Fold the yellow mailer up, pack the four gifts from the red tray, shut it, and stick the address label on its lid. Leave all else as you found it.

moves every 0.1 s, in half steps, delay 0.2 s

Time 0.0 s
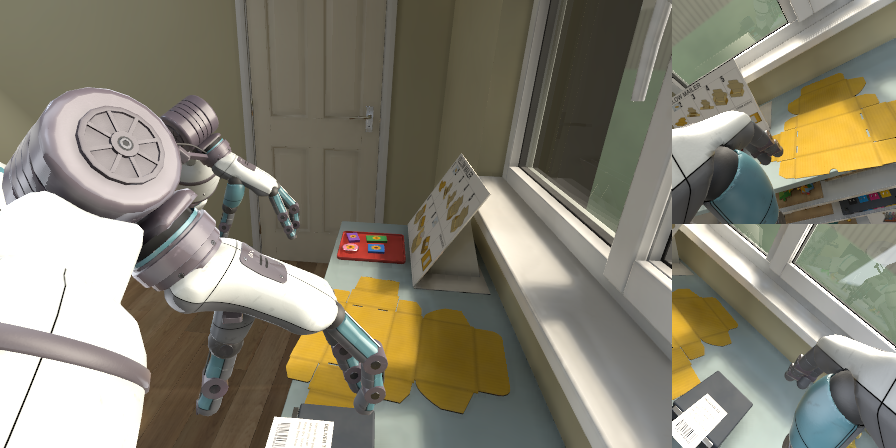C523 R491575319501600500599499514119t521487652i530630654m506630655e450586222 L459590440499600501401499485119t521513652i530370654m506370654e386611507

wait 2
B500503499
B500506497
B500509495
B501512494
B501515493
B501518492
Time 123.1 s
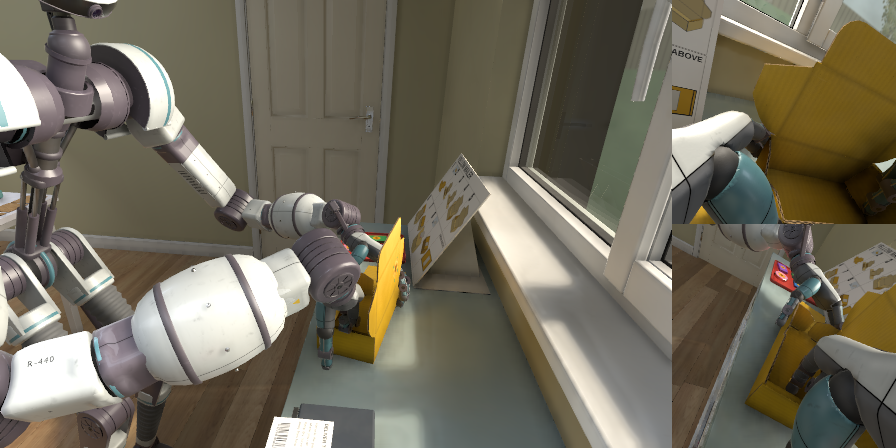C523 R504629402500600495539504592053t521506653i521609654m509552587e399593330 L520632449481558420403501524119t521506653i530362649m506370653e414625565

Rm499504509
Ri501500500m499504510
Rm500505511 Lt502489501i498520506
R497524500490500510500m500505511
R497508497477500515500m500505512
R497496497466498519500m499503511
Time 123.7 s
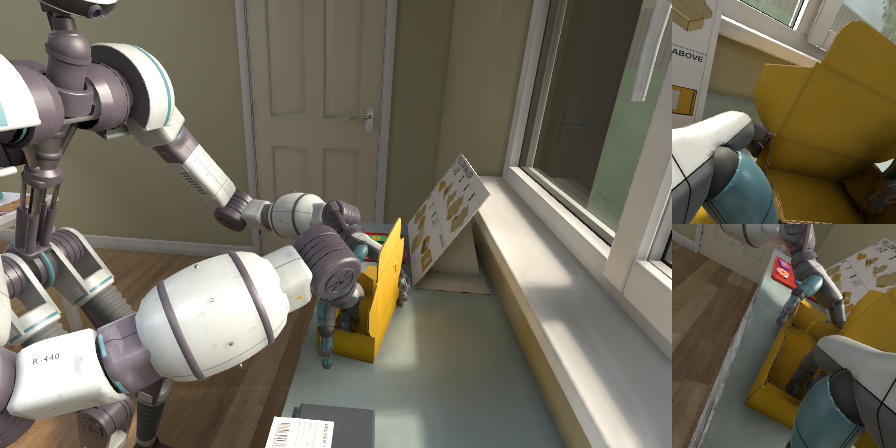C523 R504629403499600493539506592054t521506653i522609654m508553586e400593330 L520632449481557420403501524119t521505653i530362649m506371653e414625565

R500494497459498521500m499503510
R501494498459500521500i500498501m499502508
R501496498461500519500 Li499521506
R500498497462500518500m500502505
R498500493464500515500m500502504
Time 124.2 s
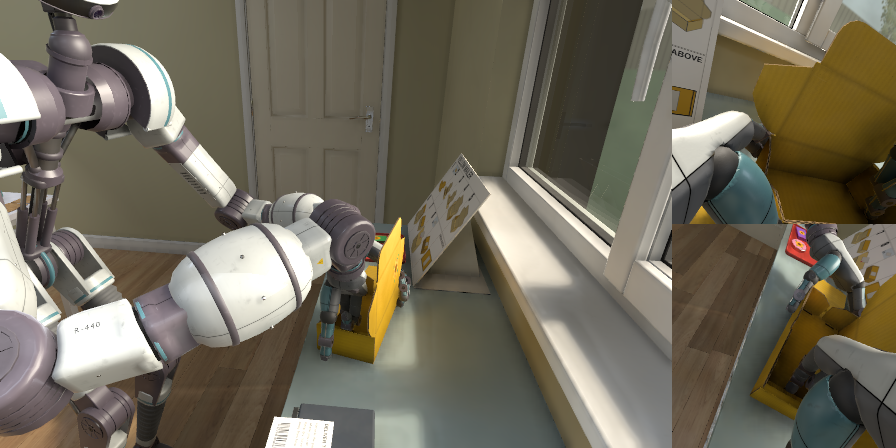C523 R503626402488594469537533587056t521506653i522611654m508556596e412586334 L520632449481557420403501524119t521506653i529363649m506371653e414625565

R496500486471500513500i500493501m500501501
R495498481480500509500i500492501m500498494
R493498476i501489501m501497493
R492498475i501486501m501497493
R492500478i501483501
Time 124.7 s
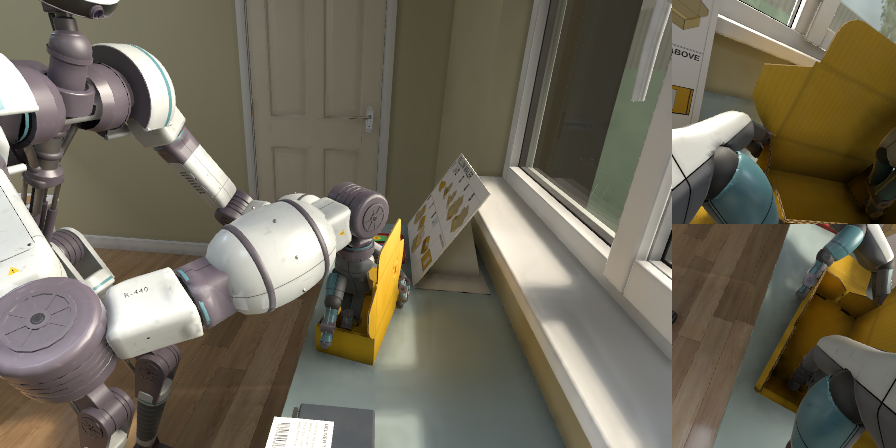C523 R502623401479583448532556577060t521506653i521617654m508557600e422580340 L519632448481558421403501524118t523506653i530364649m506371654e414625564

R494502482i501480501 Lt497489501i498521506m499506500
Ri502477502
Ri502475502
Ri502473502
Ri502472501 Lt497484501i500517505m500501498
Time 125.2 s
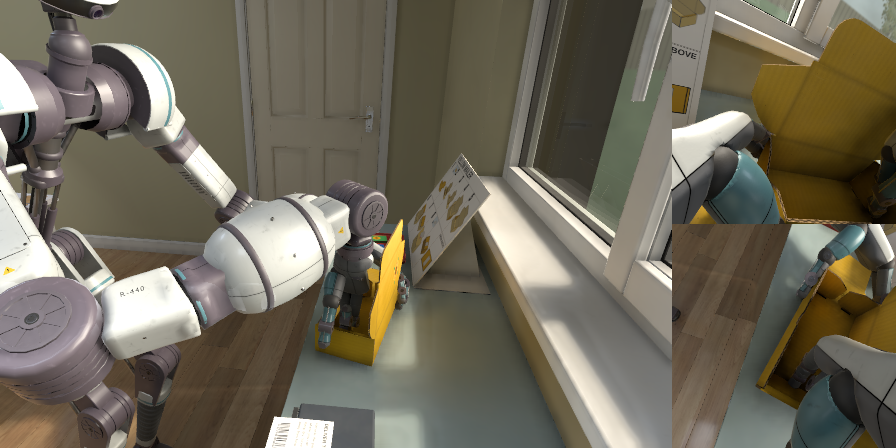C523 R502622399479583448532556576060t521506653i521620653m509554593e421579339 L519632447481558421403500524118t525507653i529364649m506372654e415625564

R499508494i502471501 Lt497488501i500514505m500500498
R502510501i503470501 Lt497491501i500513505m499499499
R505512509 Lt497495500i500507502m499502500
R505510509i501489499 Lt498486504i499516506m500509504
R502506507i500498500 Lt499487504i499514505m500509503
Ri500503500 Lt500484503i499515504m500510502
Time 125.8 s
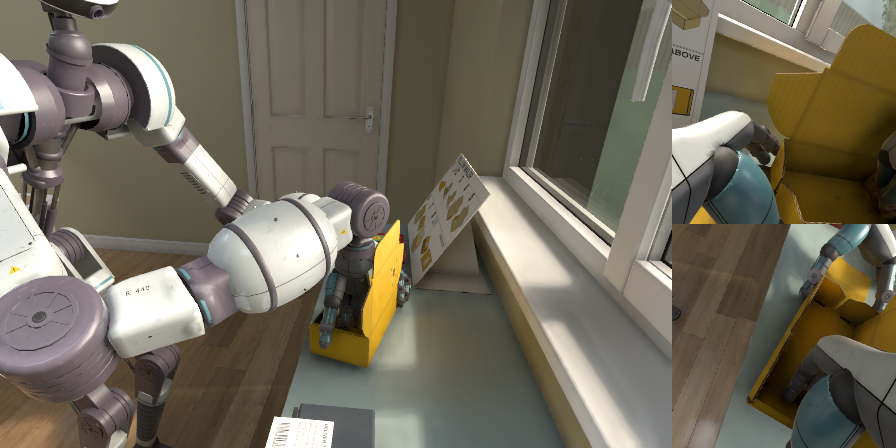C523 R502624400478582447531558575047t521506653i523593655m509554593e422580340 L520632448480558421403500524113t523503653i530370652m506371652e415625565

R500498497i499508501 Lt501485502m500505500
R498496493i499509500 Lt501486502i500513503m500504500
R498494490i499510500 Lt501486502i500512503
R496494489i499508500 Lt501486502
Ri500507500
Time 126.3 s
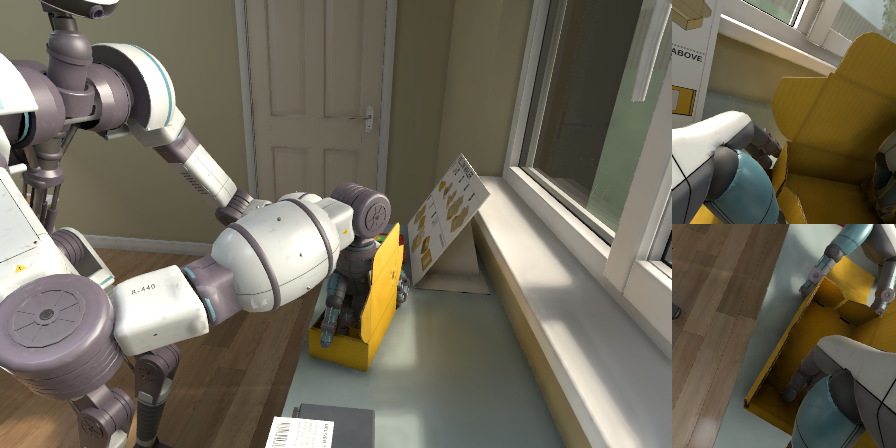C523 R502624400478581446531558575049t522507653i522599655m509554593e423580341 L520632448481557421403500524109t523504654i529372654m506378654e415625565

Ri500505500 Lt502486502
Ri500503499
Ri499502499
hold
Li499511503
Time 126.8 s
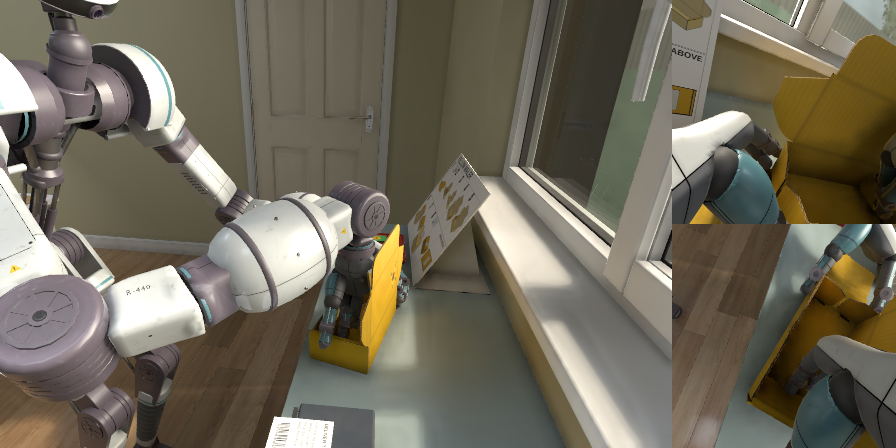C523 R502623399478581446531558575055t521507653i522609655m509554593e422579340 L520632448480558421403500524109t524504654i529371654m506378655e415625565

hold
R500500500 L499498502
hold
Ri501500501
L498500499
hold
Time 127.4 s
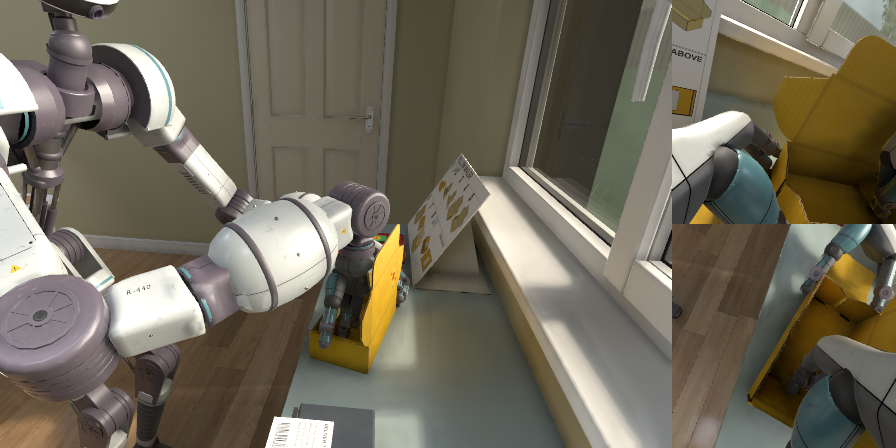C523 R502623399478581446531558575055t521506653i521610654m509554593e422579340 L520631449481558421403500524109t524503655i529371654m506378655e415625565

Ri500499500
Ri500501500
R499502502t500503500i500497500
R499504504503496500500
R499508504504496498500t500511500i500489500m500500497
R499510502504498498500t501520499i502481499m500499496
R500510500504500498500t501523498i502478498m500499496
R500510500506500499500t501522496i502478497m500500496
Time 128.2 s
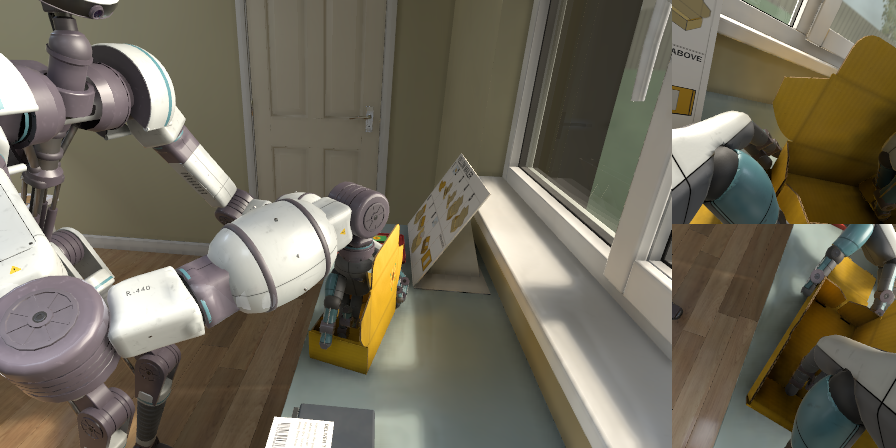C523 R502624400479582447530557576049t521510653i521606655m509554592e422580340 L520632448480557421403500524109t524503655i529371654m506378655e414625565

R500510500506500499500t501510497i501489498m500500496e494502492 L502500501
R498512499504500498500t500498499i500499500m500500496
R500512497504500498500i500504501m500500496 Lt497491500i501514502m500502500
R498514499504500498500t500498500i500504501 Li501508501m500502500
R500514497504500498500m500501498 Lt498497499i501506500m500502500
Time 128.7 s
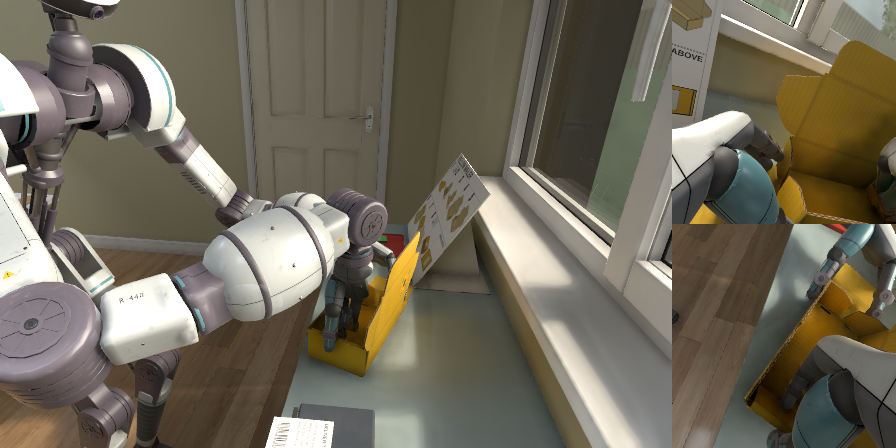C523 R502626400480584450531554579015t523533650i523584653m509554586e420581339 L520632449480557421403500524093t525494656i528380656m506381655e415625565

R498514499504500498500t500495501i500505501m500501500 Lt499496500i501504500m500503500
R501512498504494498500t499493501i499506501m500500501 Lt499496499i500504499m500504500
R504510501503488500500t499491501i499508501m500500502 Lt500496499i500504499m500504500
R504508501500488500500t500492500i499508500m500500503 Lt500496499i500503499m500504500
R502510501t500495500m500500503 Lt500494499i500505500m500506500
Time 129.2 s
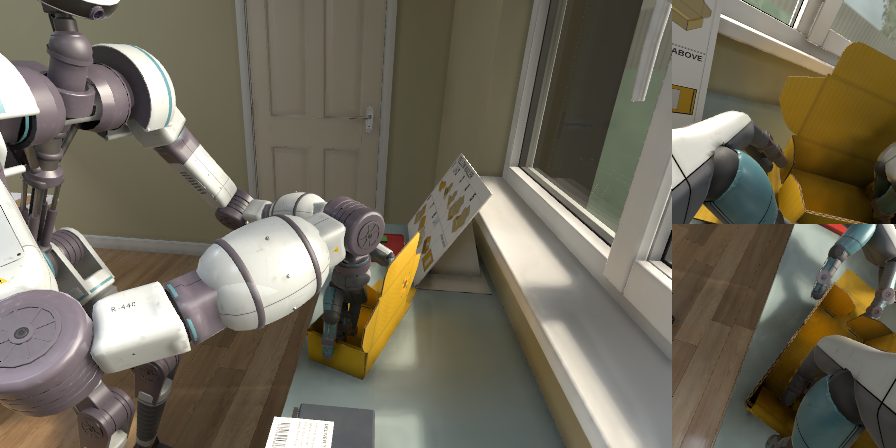C523 R502630400482587453531550581025t522527651i523590654m509555583e418583338 L520631449480557420403500524080t522488655i530391656m506384655e415625565

R500514500 Lt500492499i500507500m500508500
R498516499m500500502 Lt500492498i500508499m500508499
R498516496m500500501 Lt500490498i500509498m500508499
R497518495i499510502 Lt500488498i500510498m500510499
R498522493 Lt501488499i500509499m500509500
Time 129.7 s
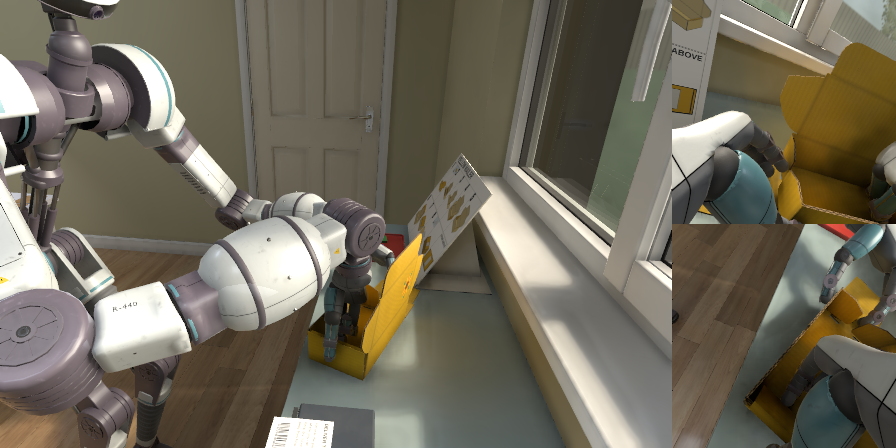C523 R503630400485587453527550583031t522519652i523588653m509554587e418583338 L520631449480557420403500524064t522481654i529399655m506394654e415625565

R496524492 Lt501489499i500508500m500508500
R493524489 Lt501488498i500509499m500506499
R495526488 Lt500490498i500508499m500507499
R495528488 Lt500490498i500508499m500506500
Lt500490498i500509499
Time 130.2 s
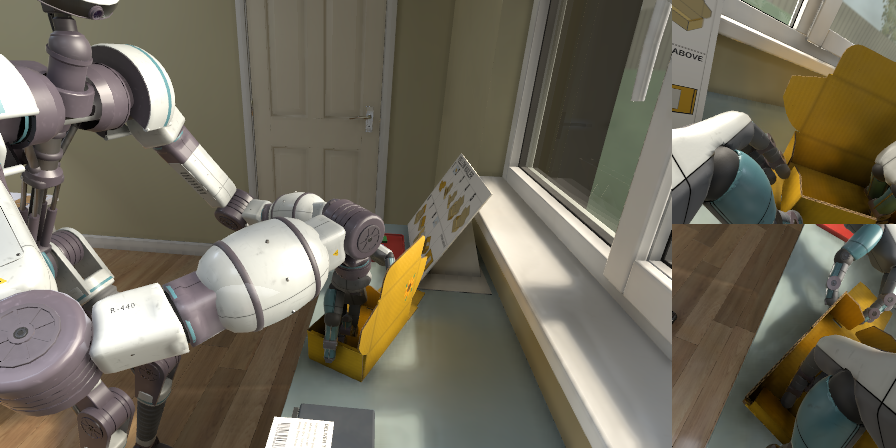C523 R503631400486587454527549583030t522519652i523585653m509555587e418583338 L519631449480557420403500524042t522471652i529410654m506407653e414625565

R493528486 Lt501489498i500510498m500503500
Lt501488498i500511498m500503500
Rm500500501
Lt501487498i500512498m500502500
Lm500502500
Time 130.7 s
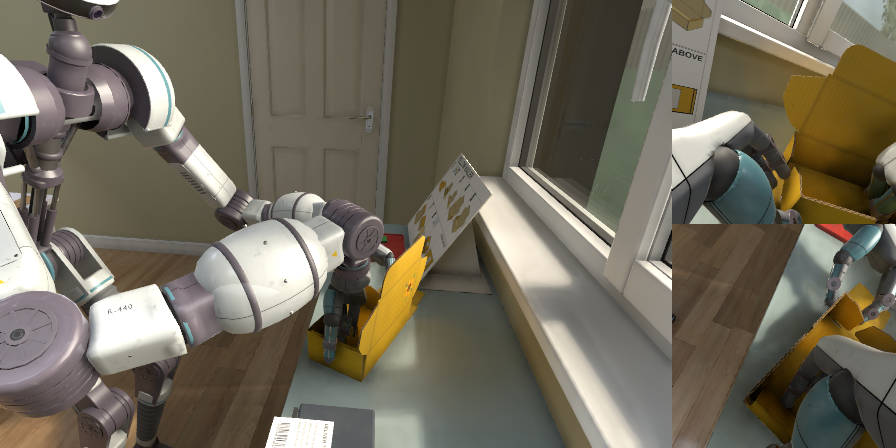C523 R502631400486588454527548584030t522519652i523585652m509555587e417584338 L519631449480557420403500524037t522470652i530410654m506414653e415625565

hold
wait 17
Lt502487498
hold
hold
Lt500490498i500508499m500502500
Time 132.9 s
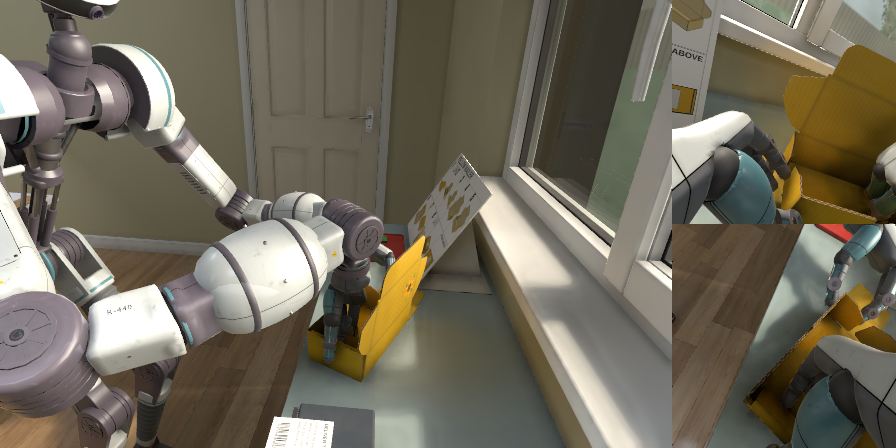C523 R502631400486588454527548584030t522519652i523585652m509554588e417584337 L519631449480557420403500524035t522469653i530410655m506417653e415625565

Lt499498499i500501500m500501500
R496526492 Lt499503501i500498501m500501501
Lt499503501i500498501m500501501
Lt500501501i500500501
Lt500497500i500503500m500503500
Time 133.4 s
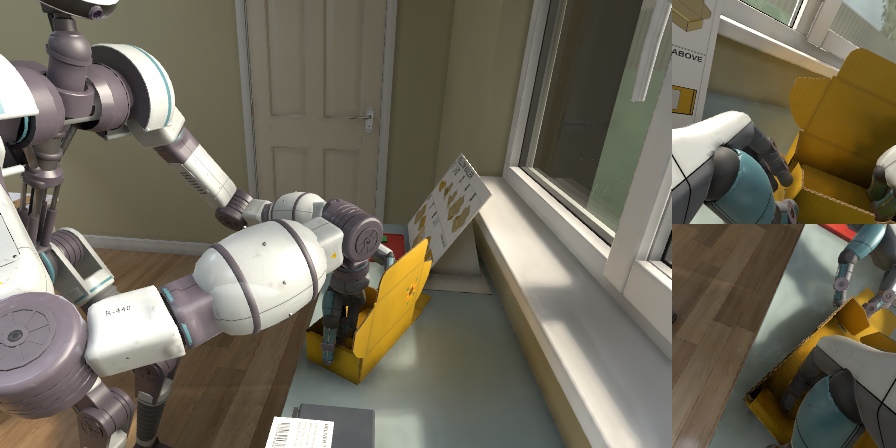C523 R502631399486588454527548583029t522518652i523582652m509554588e417584337 L519631449480557420403500524019t522459651i530422653m506418653e415625565

Lt500496499i500504499m500503499
Lt500495499i500504499m500503499
hold
Lt500500501i500500501m500501500
Lt500501500
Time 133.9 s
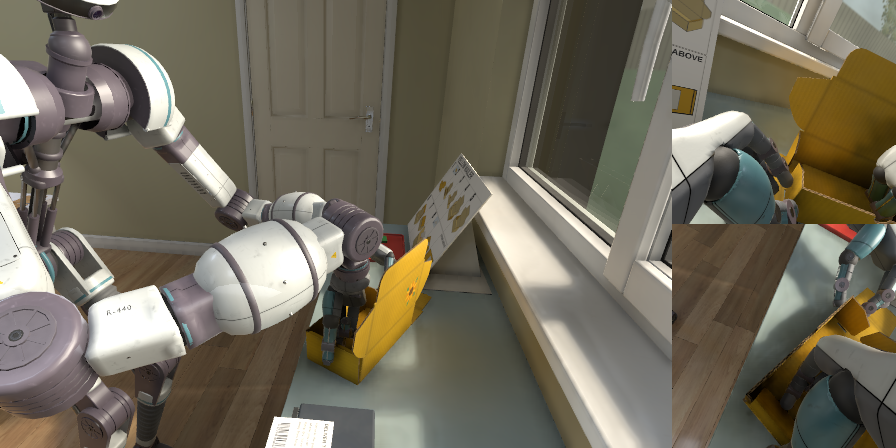C523 R502631399486587454527548583030t522518652i524582652m509554588e417584337 L519631449480557420403500524015t522458652i530424653m506421653e415625565

Lt501500500i500500501
Lt500502501i500497501m500502500
Lt500511503i499486503m500511492
Lt500530504i496466503m501522470
Lt500546501i494454499m502522451
Lt500544497i494466496m502509455
